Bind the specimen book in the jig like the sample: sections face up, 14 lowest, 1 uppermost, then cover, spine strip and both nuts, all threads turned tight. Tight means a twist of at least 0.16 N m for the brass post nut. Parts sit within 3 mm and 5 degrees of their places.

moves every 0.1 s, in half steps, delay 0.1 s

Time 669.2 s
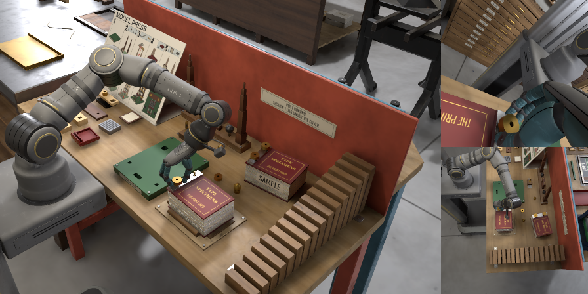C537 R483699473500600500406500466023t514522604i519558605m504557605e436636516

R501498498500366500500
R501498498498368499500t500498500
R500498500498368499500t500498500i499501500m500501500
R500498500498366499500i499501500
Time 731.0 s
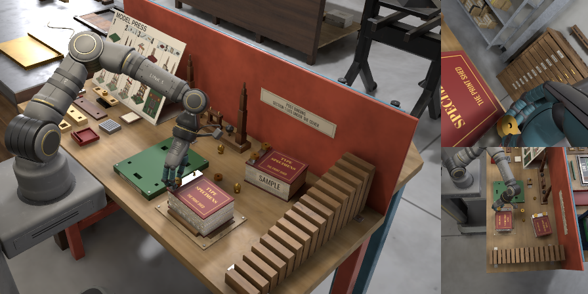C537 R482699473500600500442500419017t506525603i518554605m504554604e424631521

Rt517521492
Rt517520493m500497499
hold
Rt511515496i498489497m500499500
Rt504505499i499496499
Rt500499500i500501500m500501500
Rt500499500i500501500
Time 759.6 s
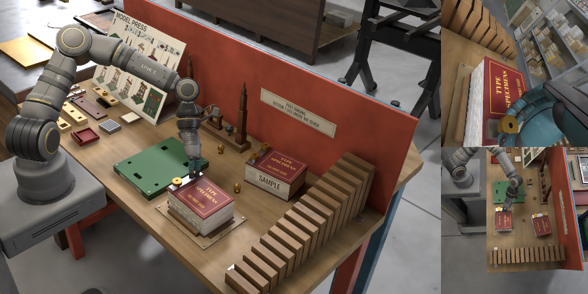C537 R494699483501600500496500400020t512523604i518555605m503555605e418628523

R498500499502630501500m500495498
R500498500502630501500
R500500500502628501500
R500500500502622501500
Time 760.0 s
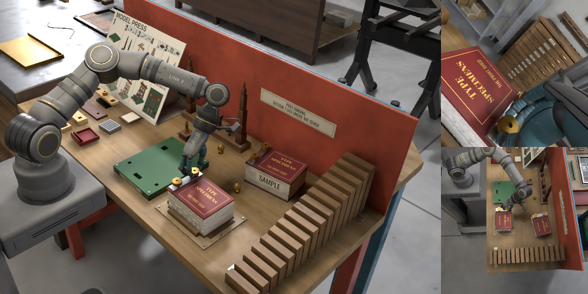C537 R494699483501600500425500434019t513523604i518555605m503555605e435638518

R500498500502584501500t501512497i499492498m501496499
R500498500t501511497i499493498m501497499
R500498500500510500500t501509498i499494498
hold
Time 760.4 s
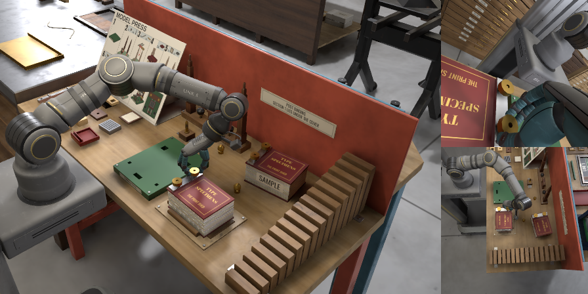C537 R494699483500600500401500485020t513523604i518555605m504555605e444641510

Rm500497499
hold
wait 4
R498498499500490500500t500505499i500497499m500498499
R498500499500476500500t499500500i500499500m500499500
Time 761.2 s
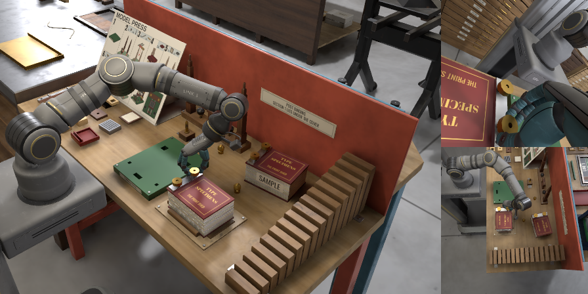C537 R493699483500600500401500484020t513522604i518556605m503555605e444641510

R500500500500440500500t500499500i500501500m500501500
R500500500500408500500t500499500i500502500m500502500e450488547
R500498503500384500500t500498500i500503500m500503500
R499498502500376500500t500498500i500503500m500504500
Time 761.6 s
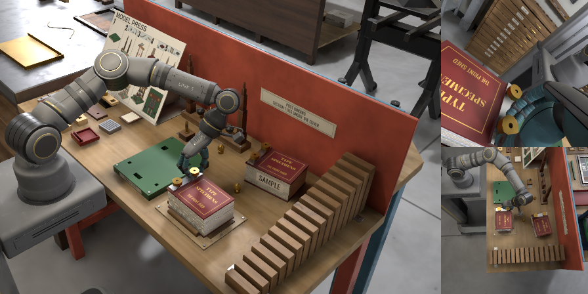C537 R493699483500600500415500448024t513520604i518557605m503556605e440640514

R500498500500374500500t500498500
R501498498498372499500i500502500m500503500
R501498498498372499500t500499500
R501498498498374499500
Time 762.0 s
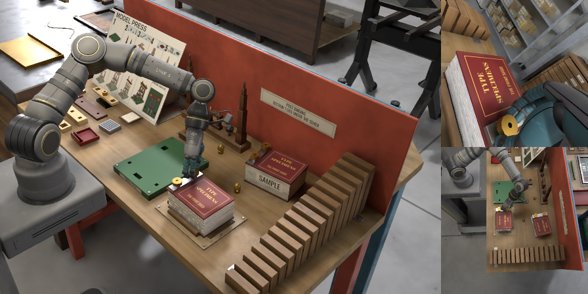C537 R494699483500600501477501403029t513518604i518560605m503560605e425632522

R500500500498374499500i500501500
R502500501498374499500
R502500501500374500500
R500500500500376500500
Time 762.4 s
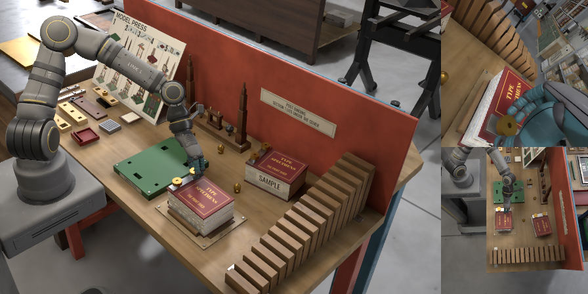C537 R493699483500600500553500415030t513518604i518561605m503561605e409618517

R500502500500376500500
R500504500500382500500
R503500500500418500500
R504494501
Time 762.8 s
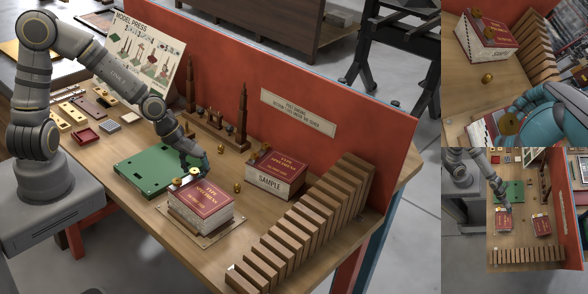C537 R493699483499600500597501474030t513518604i518561605m503561605e406604494

hold
R503498503501500498500
R503500500
hold
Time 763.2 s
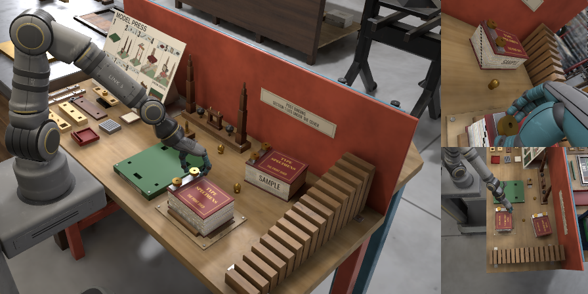C537 R493699484500600500599500484030t513518604i518561605m503561605e407602486

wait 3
Rt500505500i500496500m500496500
hold
Rt500505500i500496500m500496500
Rt500502500i500496500m500496500
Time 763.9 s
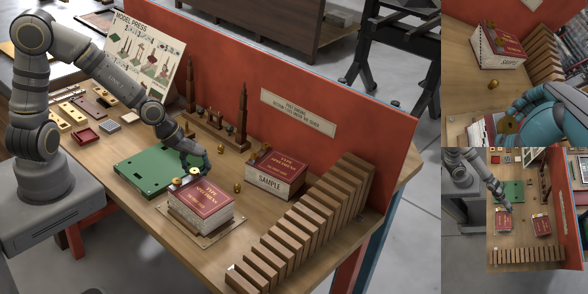C537 R494699484500600500599500483024t513521604i518558605m503558605e407602486

Rt500500499i500498500m500498500
Rt500506499i500497500
Rt501512497i500494498m500499499
Rt501516496i499492498m500497499
R500502500499524502500t501514496
R501500498499566502500t501515496i499491497m500496499
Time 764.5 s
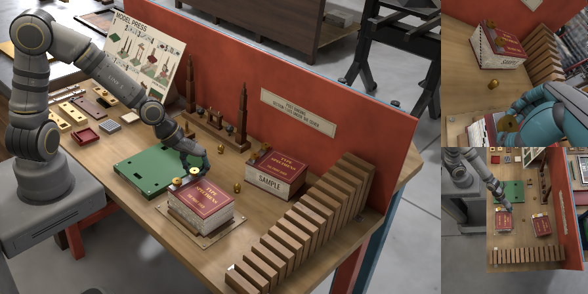C537 R493699484500600500599500483019t513524604i518556605m503555605e407602486

R503498500500606500500
R503498500498626499500i500490497e502578653
R503498500498630499500
R501498498498628499500
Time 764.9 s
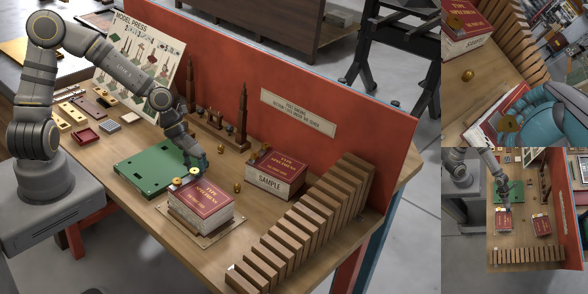C537 R493699484500600500569500428019t512524604i518556605m503554605e406610508

R501498498500628500500
R500500497500628500500
R500500497500630500500
R500500497500630500500t504514496
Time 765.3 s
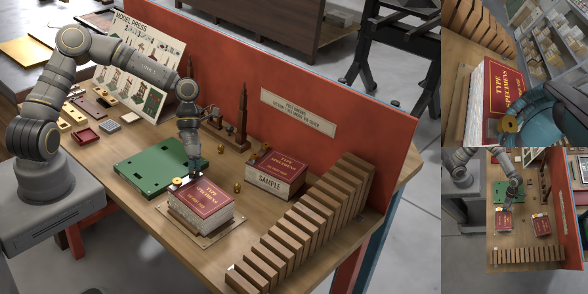C537 R494699484500600500496500400018t511524604i518555605m503554605e416626522

R500498497502630501500
R500498497502628501500
R500498497502628501500
R498498499502630501500
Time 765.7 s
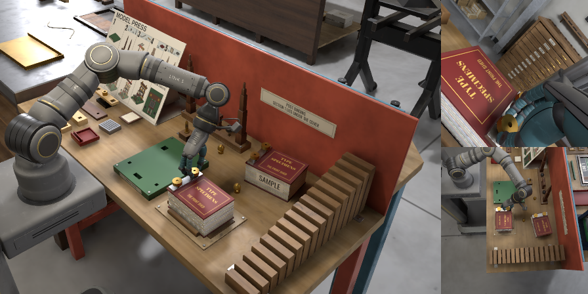C537 R494699484500600500425500434018t513524604i518556605m503554605e433637519

R498498499502606501500
R498498499502562501500
R498498499
hold
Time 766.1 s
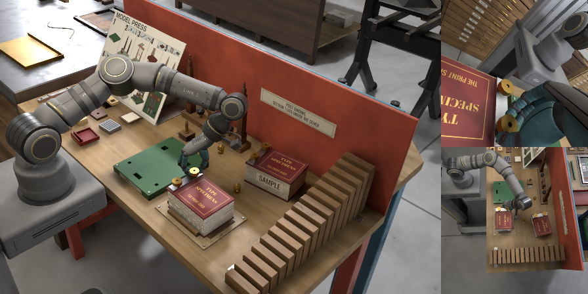C537 R494699484500600500401500484018t513523604i518555605m503554604e444641510

hold
R498498499501490498500t501508498i499495499m500499500
R498498499501476498500t501500500i500499500m500499500
R500498497501440498500t500499500i500501500m500501500
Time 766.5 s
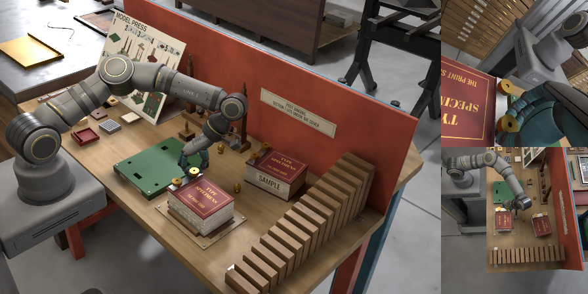C537 R493699484500600500402500482019t513523604i518556605m503554605e444641510

R501500498501406498500t500499500i500502500m500502500
R501500498500382500500t499499500i500502500m500503500e433476556
R500498500500374500500t499498500i500503500m500503500
R501496498498374499500t499496500i500503500m500504500
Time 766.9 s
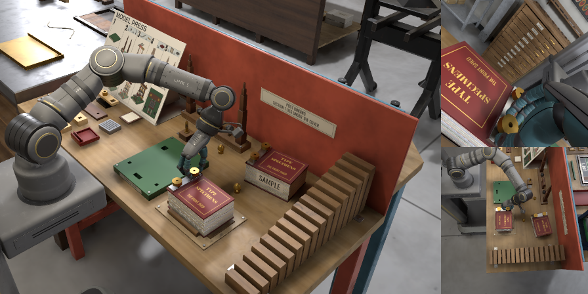C537 R493699483500600501427501432024t514520605i518558605m503556605e437638516

R501496498498374499500i500501500m500503500
R501498498498374499500i500501500m500502500
R501498498498374499500t500499500m500502500
R500500500500374500500
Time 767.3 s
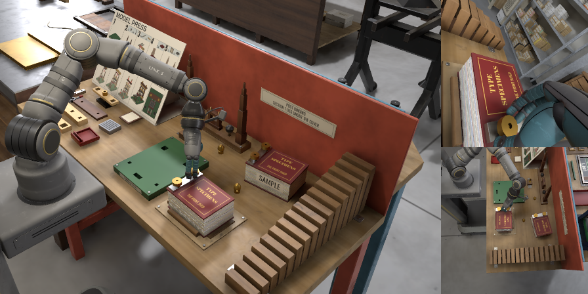C537 R494699483500600500496501400030t513517605i518560605m503560605e420629522

R500500500500374500500i499501500
R500500500500376500500
R502500501498376499500
R502502501500376500500
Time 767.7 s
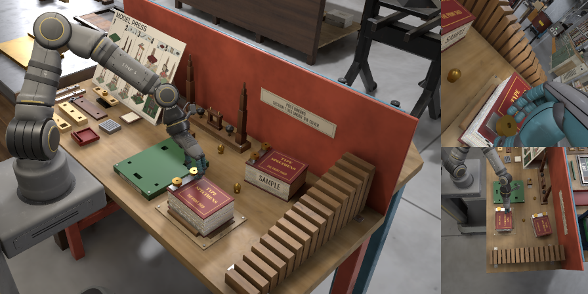C537 R493699483499600500568501427031t513517605i518561605m503561605e407614513

R502502501500382500500
R503500500501418498500
hold
hold
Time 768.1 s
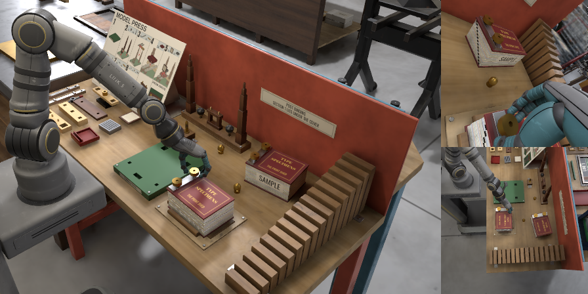C537 R493699483500600500598500482031t513517605i517561605m503561605e407602488

R502498501
R502498501500500500500
hold
hold
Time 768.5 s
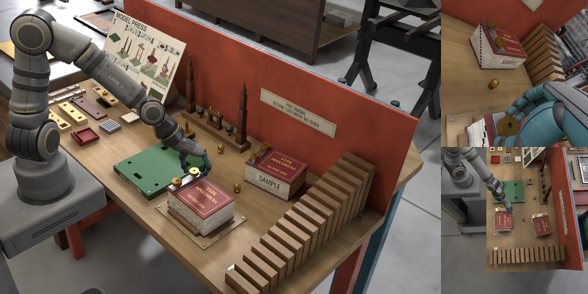C537 R493699484500600500599500484031t513517605i517561605m503561605e407602486

Rt500504500i500497500m500498500
Rt500506500i500495500m500496500
hold
Rt500505500i500495500m500496500
Rt500500499i500496500m500496501
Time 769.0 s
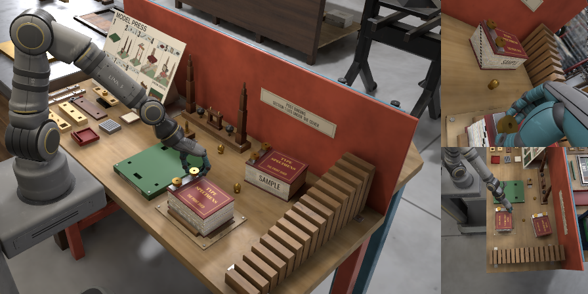C537 R493699484500600500599500484023t513521605i517557605m503557605e407602486

Rt500502499i500499499m500501500
Rt500508498i500496499m500500499
Rt501513497i500494498m501498499
R501500498500508500500t501515496i500492498m501497499
R501502498500546503500i500491497
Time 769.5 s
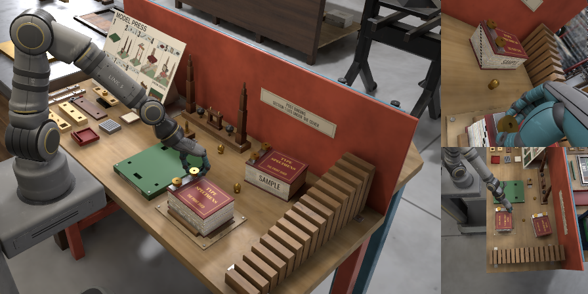C537 R493699484500600500598500483020t513523604i518555605m504556605e407602486

R501500498500588500500m500497499
R503498500498618499500t501515496e497566654
R501498498498628499500
R501498498498630499500
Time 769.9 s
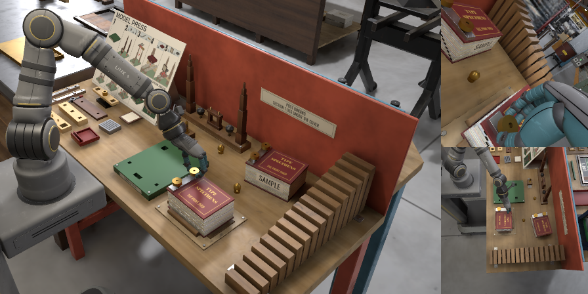C537 R493699484500600500577500436019t513523604i519555605m504556605e406608504

R501498498500630500500
R501498498500628500500
R500500497500628500500
R500500497500628500500
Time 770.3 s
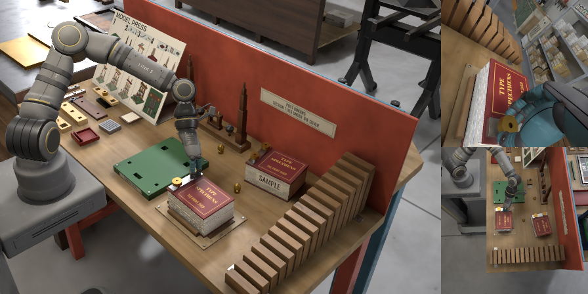C537 R494699484500600500506500400019t512524604i519555605m504556605e414623521

R500500497500630500500
R498498499502630501500
R498498499502630501500
R498498499502628501500t503514496m500496498
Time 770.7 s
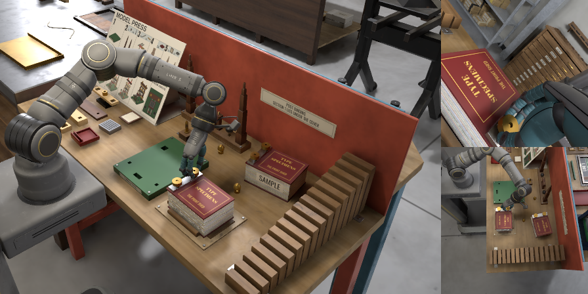C537 R494699483501600500432500427019t512524604i519555605m504556605e431635520

R498498499502620501500
R497498500502584501500
hold
hold
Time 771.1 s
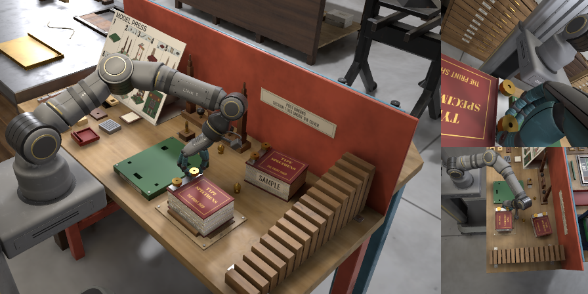C537 R493699483500600500401500483019t513524604i519555605m504556604e444640510

hold
R500498500500490500500t501511497i499493498m500497499
R500498500500474500500t500504500i500498500m500499500
R500500500500440500500t500499500i500501500m500501500
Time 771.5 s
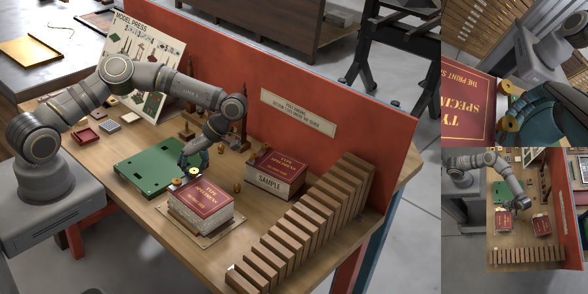C537 R493699483500600500402500482019t514523604i519555605m503555604e444641510

R500500500501406498500t500499500i500501500m500502500e450486547
R500500500500382500500t499498500i500502500m500502500
R500498500498374499500t499498500i500502500m500503500
R500496500498372499500t499497500i500503500
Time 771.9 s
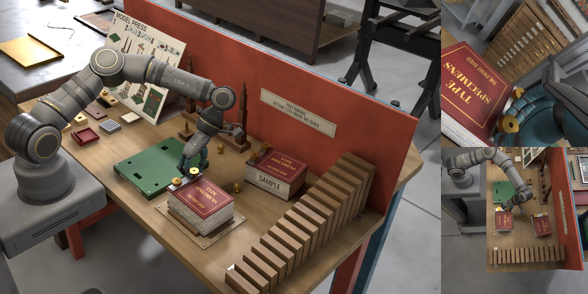C537 R493699483500600501426501432024t514521605i519558605m503557604e437638516

R501498498498372499500m500501500
R501498498499372502500t500498500m500501501
R501498498497374500500t499499500i499501500m500501501
R500498500498374499500m500502501
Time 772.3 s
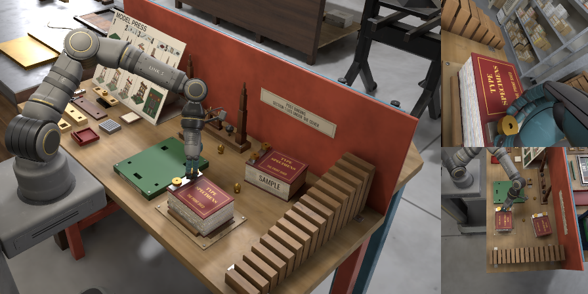C537 R494699483500600501496501400029t513518605i519560605m503560605e421629522

R500500500500374500500t499499500m500501500
R500500500500374500500
R502500501500374500500
R502502501500376500500
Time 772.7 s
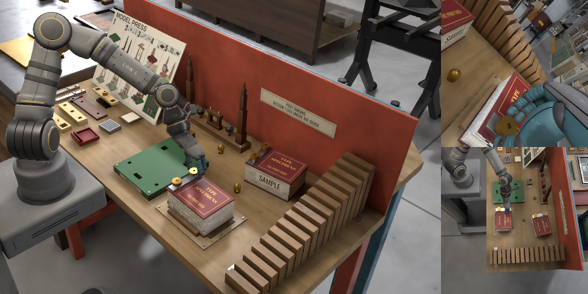C537 R493699483499600500568501427030t513518605i518561605m503561605e408614513

R502504501500382500500
R503500500501418498500
hold
hold
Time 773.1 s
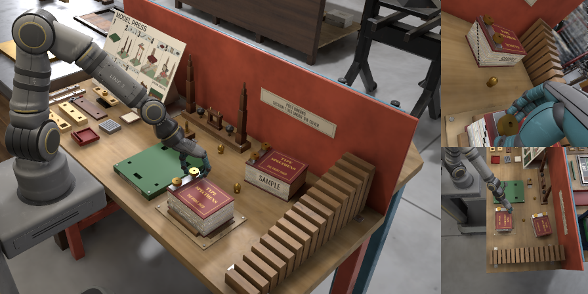C537 R493699483500600500598500482030t513518605i518561605m503561605e407603488

R500498503500500500500
hold
hold
hold
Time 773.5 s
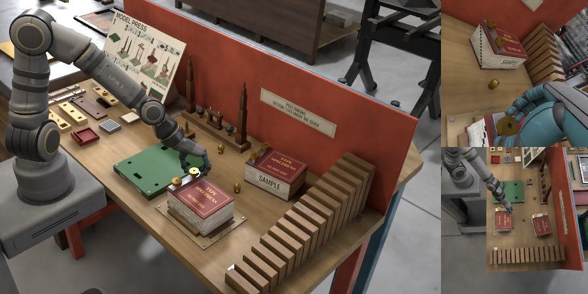C537 R493699484500600500599500484030t513518605i518561605m503561605e407602485

Rt500504500i500498500m500497500
Rt500506500i500496500m500495500
Rt500506500i500496500m500495500
Rt500505500i500496500m500495500
Rt500500499i500496500
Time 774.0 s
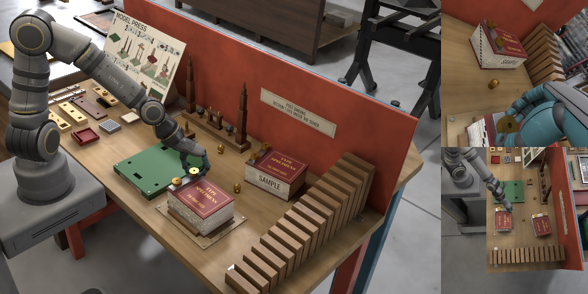C537 R493699484500600500599500483022t513522605i518557605m503556605e407602485

Rt500506498i500497499m500499499
Rt501512496i500495498m500498498
Rt502517495i500492497m500497498
R503500500500502500500
R503502500500516500500t501514496
R503504500500534500500
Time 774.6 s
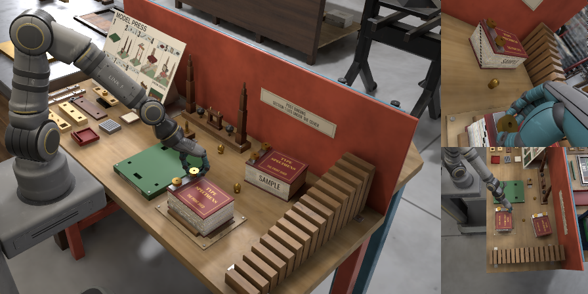C537 R493699483500600500598500483019t513523604i518556605m503554604e407602486

R503502500500568500500
R503500500500598500500t502514496
R503500500498618499500
R503500500498624499500
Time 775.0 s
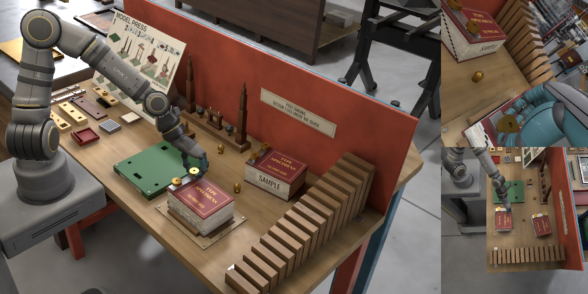C537 R493699484500600501582501442019t511523604i519555604m503554604e406607501

R503500500500624500500
R503502500500624500500t504515496i499493498
R501502498500624500500
R501502498499624502500
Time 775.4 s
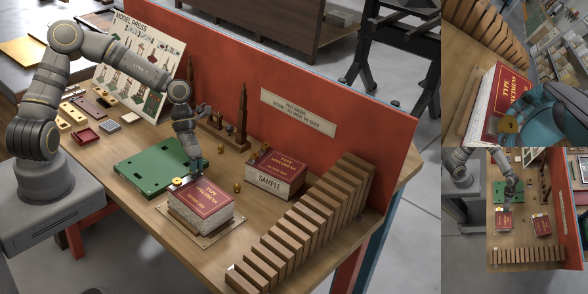C537 R493699484500600500519500402018t511524604i518555604m503554604e412622520

R501500498500624500500
R501502498500624500500
R500502497500624500500
R500502497502624501500t504513496i499491498
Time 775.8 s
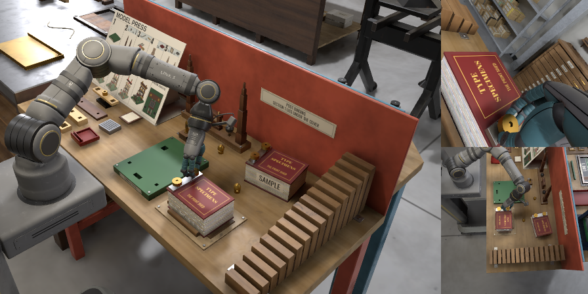C537 R494699484501600500437500422018t512524604i518556605m503555604e432637520

R500500497502624501500
R498500499502618501500
R498500499500582503500
R498500499502542501500
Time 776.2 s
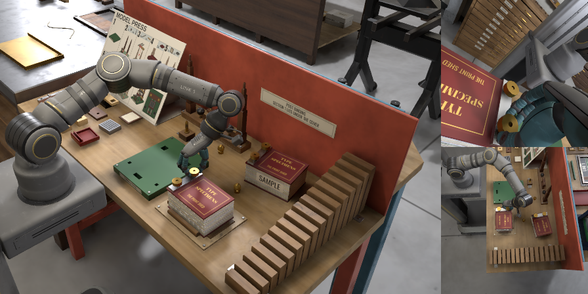C537 R494699484501600500403501475018t513524604i518556605m503554604e442641513

hold
hold
hold
R500502500500490500500t502507499i499496499m500499500
R500502500500474500500t500501500i500500501m500500501
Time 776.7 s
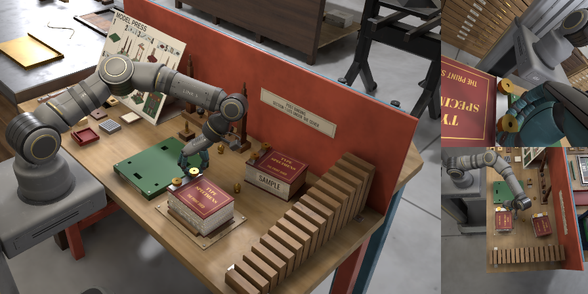C537 R493699483500600500401500485019t513524604i518556605m503554604e444641510

R500502500500440500500t500499500i500501500m500501500e474498531
R500502500500406500500t500499500i500501500m500502500
R500500500500384500500t500498499i500502499m500503499
R501498498500376500500t500497500i500502500m500503500
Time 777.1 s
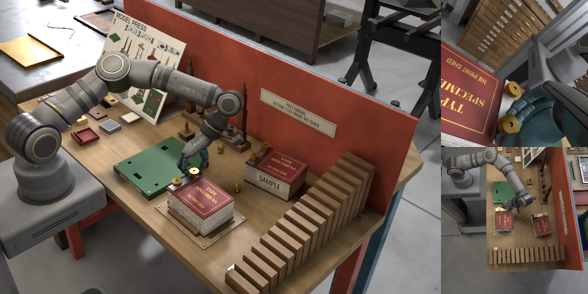C537 R493700483500600500411500455022t513522604i518558605m503556605e440641515

R501498498500374500500i500503500m500503500
R500498500498374499500t500498500i500501500e402450533
R500498500498374499500t500498500m500502500
R502498501498374499500
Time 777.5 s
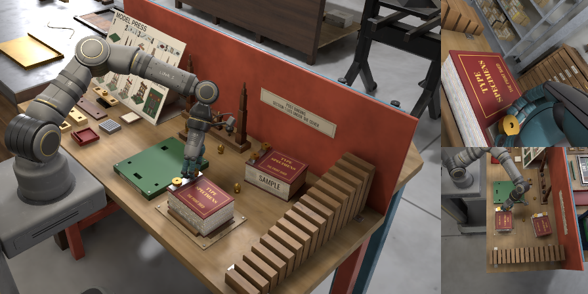C537 R494700483500600501468501405028t513519604i518560605m503559605e425633522

R503498500498374499500i500501500
R500500500498376499500
R500500500500376500500m500501500
R500500500500376500500m500501501
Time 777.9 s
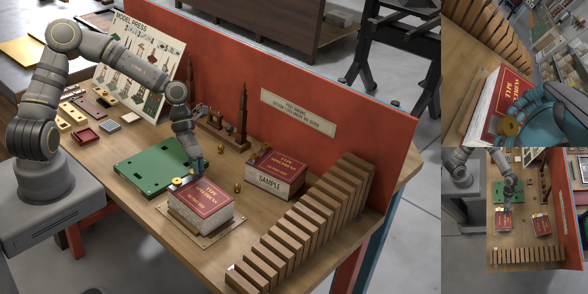C537 R494699483500600500544500410030t513518604i518561605m503560604e410620519

R503502500500378500500
R502504501500384500500
R503500503501418498500
R504494501500458497500
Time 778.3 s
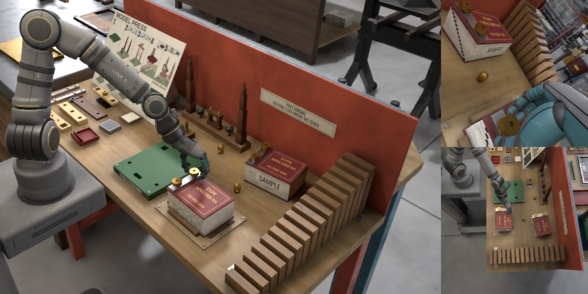C537 R493700484499600500594501466031t513518604i518561605m503561605e407605496

hold
hold
hold
hold
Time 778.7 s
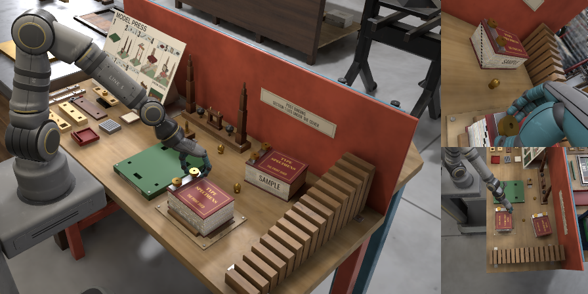C537 R494699484500600499599500484031t513518604i518561605m503561605e407602487

hold
Rt500504500i500496500m500495500
hold
Rt500504500i500496500m500494500
Rt500499500i500496500m500495500
Ri500496500
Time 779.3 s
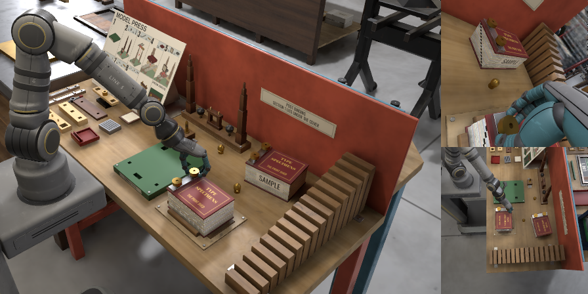C537 R494699484500600500599500483024t513520604i518557605m503556605e407602487

Rt500503499i500499499m501499499
Rt500509499i500497499m501498499
hold
R500502500502518501500t500509498i499495499m500497499
R501500498502560501500
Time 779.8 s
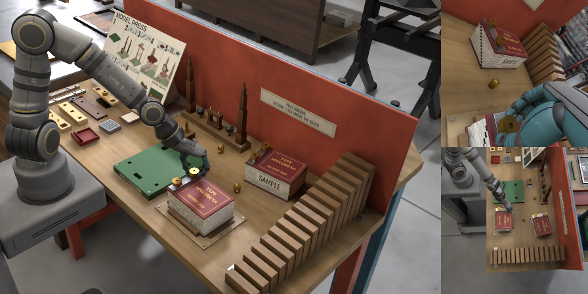C537 R493699484500600500598500481020t513522604i518555605m504555605e407603488

R501500498500598500500t501511497i499493498m500495498e491552641
R501498498498620499500t501512497i500492498m500494498
R501498498498628499500t501513497
R501498498498630499500t501514496i500491498m500494498
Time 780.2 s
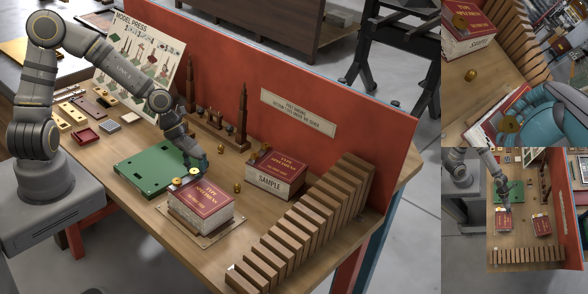C537 R494699483500600500573501431019t513522604i518554605m503554605e406610507

R500500500500630500500t501515496i499492498
R500500500500628500500
R500500500500628500500
R500500500499628502500
